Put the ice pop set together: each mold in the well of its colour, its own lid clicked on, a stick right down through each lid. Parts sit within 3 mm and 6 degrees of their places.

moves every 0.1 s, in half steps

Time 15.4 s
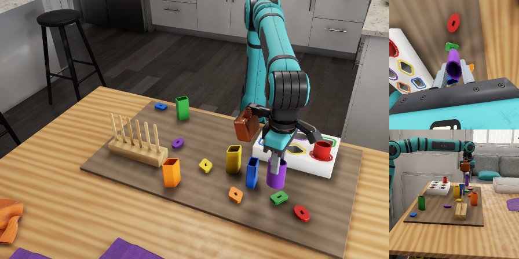C537 R549667425500600499447499415029

R570452639501492498500
R571462642501492498500
R571470642501492498500
R573476643
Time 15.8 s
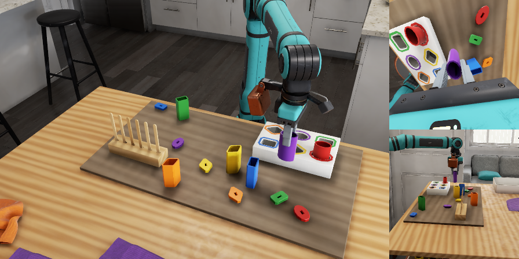C537 R562661448500600499451499413029

R572482644502492501500
R574490645
R569500641500492500500
R565512630501494498500
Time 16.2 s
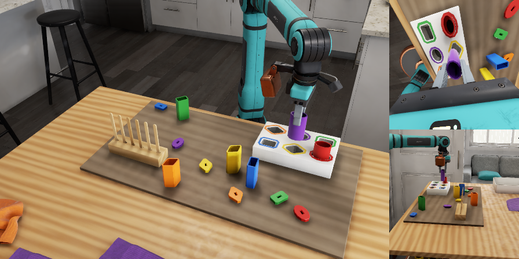C537 R573660469499600500454499411029

R554522609501494498500
R539528579
R525528550
R512522526
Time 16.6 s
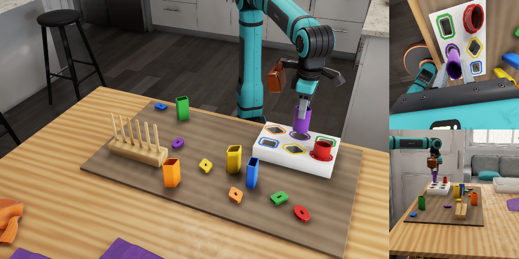C537 R579663481500600500456500410029

R505514512
R502508505
hold
hold
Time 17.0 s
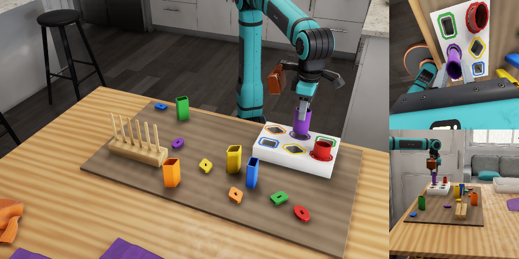C537 R579665482500600500456500410029

hold
R502508501498500499500
R502520501
R502526501
R501530503
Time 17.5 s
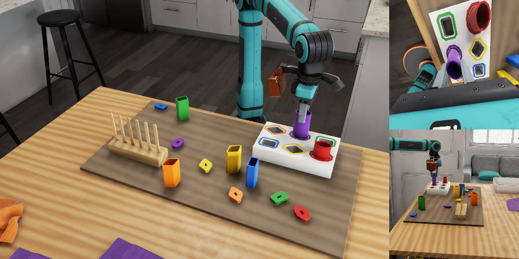C537 R580668482500600500456500410029

R501538503
R501546503
R499550502
R499546502
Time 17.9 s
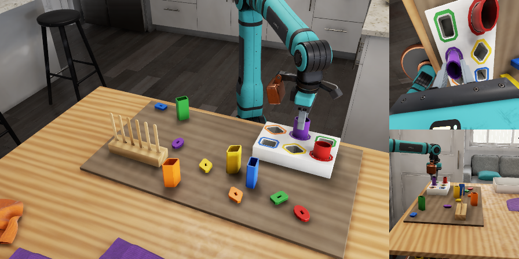C537 R580675482500600500456500410029

R499536502
R501522503
R501512503
hold
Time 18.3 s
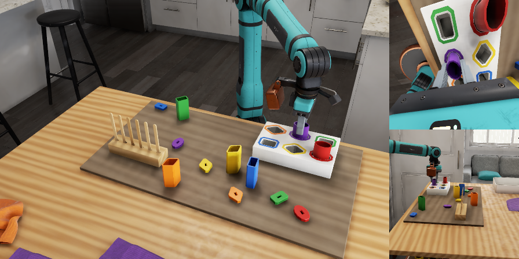C537 R580679482500600499456500410029

hold
R499502502501500498510
R499502502501500498509
hold
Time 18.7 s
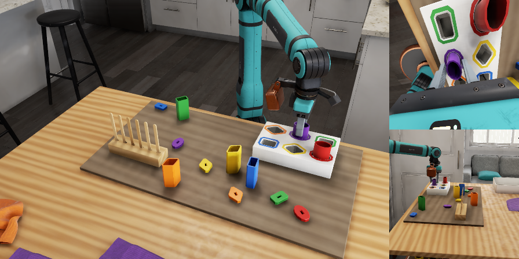C537 R580680482501600500456500410038

hold
R501494503
R501478503
R499460502
R488438492
